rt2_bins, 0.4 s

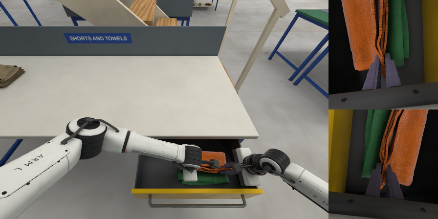R 341 -277 697, 19 23 -96, 98 0 19, 10. L 355 -106 695, 19 -8 -98, -98 0 -19, 10. Base. Head 0 49. Camera 148 0 1356, 65 0 -76, 0 -100 0

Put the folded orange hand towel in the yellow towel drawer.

0 124 128 122 127 137 128 255 124 128 122 128 137 128 255 128 128 128 128 128
